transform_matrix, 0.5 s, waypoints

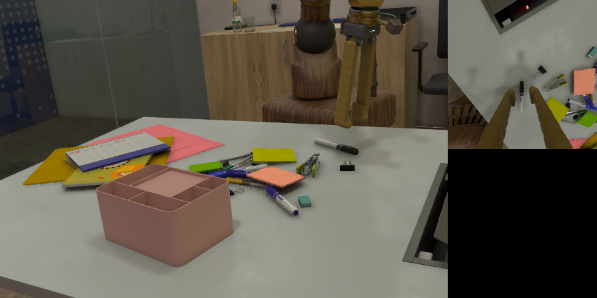R 499 512 97, 1 -16 -99, 100 1 0, 42. Camera 1446 1223 425, -59 -75 -31, -76 64 -10
matrix: -0.013 1.000 0.006 0.499 0.987 0.014 -0.162 0.512 -0.162 0.003 -0.987 0.097; gripper: 0.042

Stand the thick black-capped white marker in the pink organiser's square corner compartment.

matrix: 0.131 0.991 -0.023 0.497 0.976 -0.133 -0.175 0.510 -0.176 0.000 -0.984 0.067
